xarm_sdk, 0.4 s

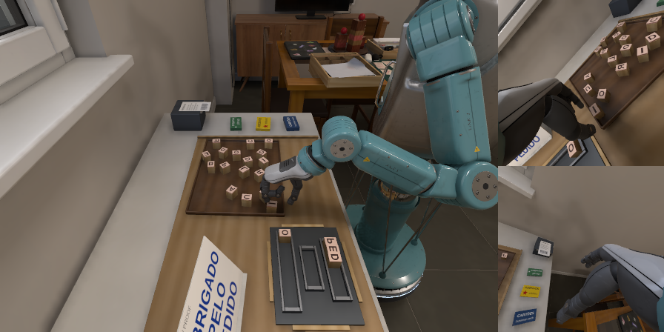R 478 74 448, 0 0 -100, 100 0 0, 96, tips 15 -12 123, 21 106 124, 4 106 125. L 265 503 78, 0 0 -100, -91 -41 0, 25, tips 15 -19 124, 15 -75 126, 7 -44 74. Base. Camera 83 921 555, 42 -65 -64, -84 -54 -1
right.set_servo_cartesian([477.7, 73.9, 448.2, 180.0, -0.2, 89.9])
right.set_gripper_position(850)
right.move_thumb(15.0, -12.0, 123.1)
right.move_index(21.2, 105.6, 124.3)
right.move_middle(4.0, 106.3, 125.3)
left.set_servo_cartesian([265.0, 503.3, 78.2, 179.8, -0.2, -65.6])
left.set_gripper_position(225)
left.move_thumb(15.2, -18.9, 124.3)
left.move_index(14.9, -74.8, 125.6)
left.move_middle(6.7, -43.8, 74.0)
base.move(0.0, 0.0, 0.0)

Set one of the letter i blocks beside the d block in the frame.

right.set_servo_cartesian([477.1, 73.8, 448.3, 180.0, -0.2, 89.9])
left.set_servo_cartesian([284.7, 496.7, 64.6, 179.9, -0.1, -66.4])
left.set_gripper_position(228)
left.move_thumb(15.3, -18.9, 124.3)
left.move_middle(6.6, -43.9, 74.2)
base.move(-0.1, 0.0, 0.0)
